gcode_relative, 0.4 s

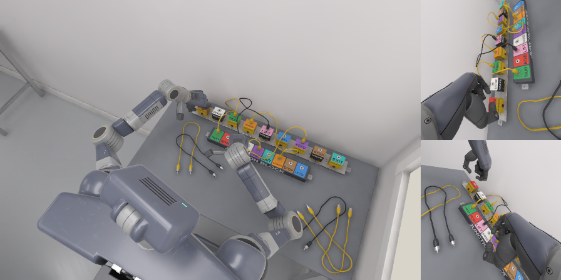R 496 -20 172, 6 -4 -100, 92 39 4, 11, tips 17 29 106, 18 65 108, 6 43 74, -10 40 66, -21 39 59. L 633 220 148, 18 16 -97, -59 81 2, 11, tips 17 -29 106, 17 -66 107, 6 -43 75, -10 -40 66, -22 -40 59. Base. Camera -14 -200 1236, 42 24 -87, 45 -89 -3

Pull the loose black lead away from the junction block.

T1 G91 G1 X-9.0 Y92.5 Z-19.6 A3.3 B2.3 C-5.8 S10.1
T2 G91 G1 X-5.4 Y70.7 Z-53.1 A-8.8 B10.5 C-0.2 S10.6
